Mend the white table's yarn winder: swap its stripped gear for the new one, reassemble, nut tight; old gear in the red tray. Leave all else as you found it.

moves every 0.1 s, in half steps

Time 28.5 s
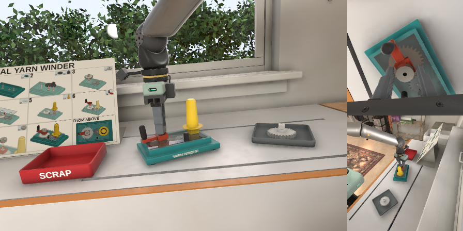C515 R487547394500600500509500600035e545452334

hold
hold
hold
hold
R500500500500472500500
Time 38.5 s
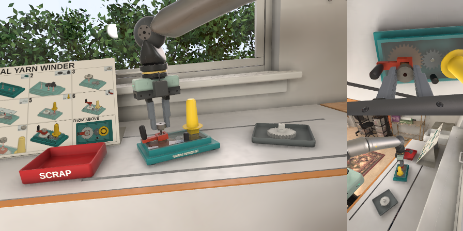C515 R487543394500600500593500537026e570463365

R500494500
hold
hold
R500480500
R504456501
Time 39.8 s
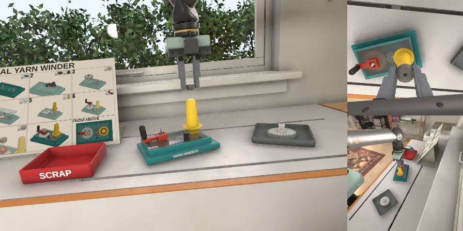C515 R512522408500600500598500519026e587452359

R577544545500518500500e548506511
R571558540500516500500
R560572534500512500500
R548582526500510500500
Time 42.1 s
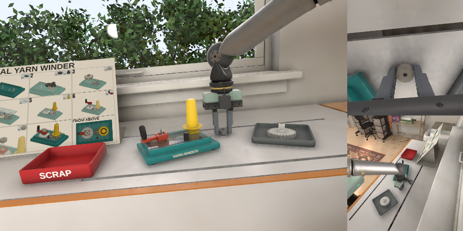C515 R533561420500600499600500503036e597463370

hold
hold
R500496500
R500482500
R498462499502500501500
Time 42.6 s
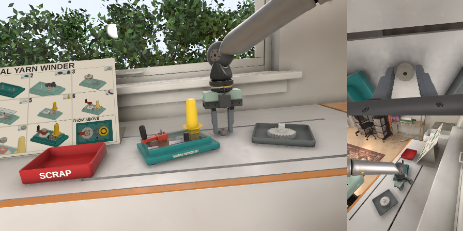C515 R533560420500600499600500503035e598462369

R497436497504500501500
R494416495507498501500
R486406491512496502500
R480408489517494504517
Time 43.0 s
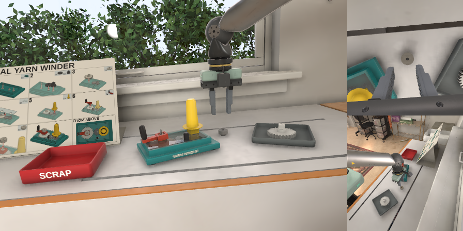C515 R531542419499600505600501504035e598453362

R471422484525490505500
R465438479530490504500
R462456480532490505500
R462472480532488505500
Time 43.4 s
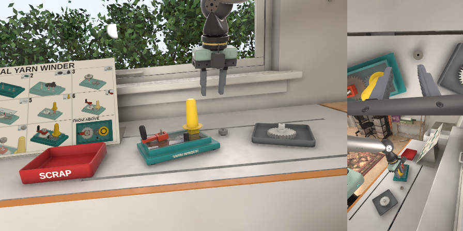C515 R524527415494596527599503512052e597442348

R462484480532488505500
R462490480532488505500
R465492479532490505500
R464492478532490505500
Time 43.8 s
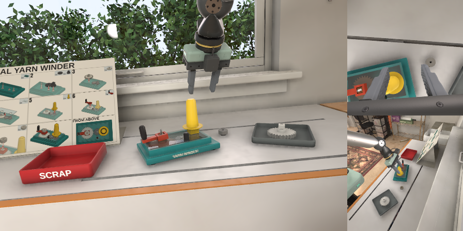C515 R516525410487587548598503522052e592436337

R464492478532488505500
R467496481529490506500
R476500485522492505500
R483504489513494503500
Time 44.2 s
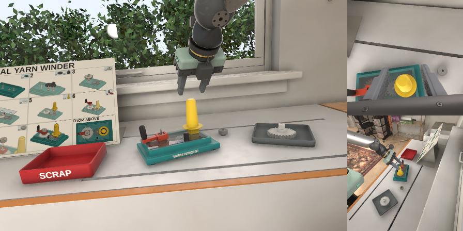C515 R509524406479574564596501530052e587433329

R494504495507498501500
hold
hold
hold
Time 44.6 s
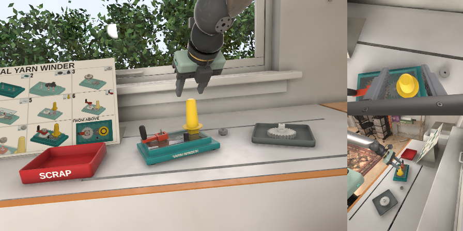C515 R508524405479572566595500530052e586433328

R500518500
R500538500
R497554500
R498560499
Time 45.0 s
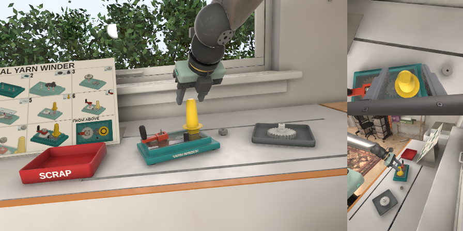C515 R508531405479572566595500530052e584435332

R500550500498500499500
R500532500
R500514500
R500504500
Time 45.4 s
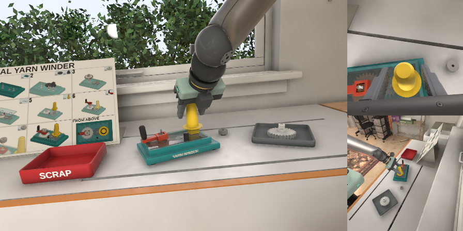C515 R508539405479572566595500530052e582437337

hold
R500500500500500500460
R500500500500500500460
R500500500500500500460
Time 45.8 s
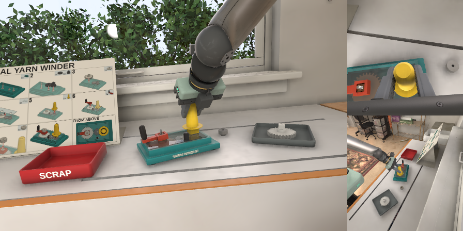C515 R508539405479572566595500530029e582437337

hold
R500498500
R500490500
R500480500
R500476500
